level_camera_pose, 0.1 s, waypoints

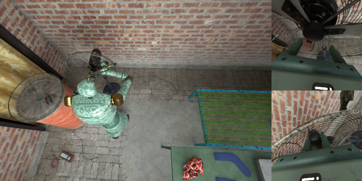R -408 1176 902, -9 41 91, 53 79 -31, 26. L -618 1350 857, -17 52 84, 93 35 -2, 92. Base. Camera 2359, -4 91 40, 100 4 0
R398794476491541591553579469026 L345838464483552584593535498092 B500500500

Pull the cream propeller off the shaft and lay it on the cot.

R398794476490540591553580471000 L341835466474551582587550497092 B499500500
